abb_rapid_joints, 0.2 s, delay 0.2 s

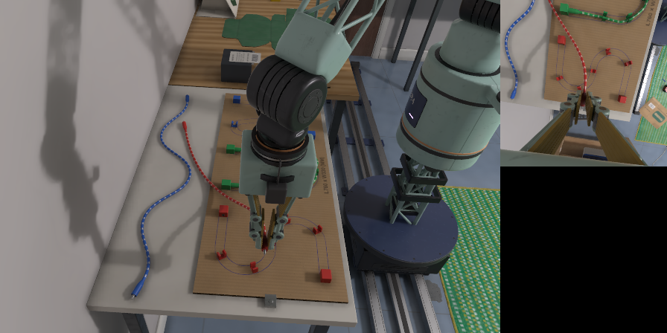R joints -47 50 87 0 43 136, 639 646 123, 2 1 -100, -100 -2 -2, 11. Torso joints 162. Camera 677 1101 757, 0 -72 -70, -100 -4 4
MoveAbsJ [-46.8,49.6,86.6,-0.4,42.6,135.9], vmax, fine, tool0;
g_MoveTo 11.1;
Set_torso [161.7];

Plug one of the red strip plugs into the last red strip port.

MoveAbsJ [-50.5,46.8,98.5,-0.3,34.6,140.2], vmax, fine, tool0;
g_MoveTo 0.0;
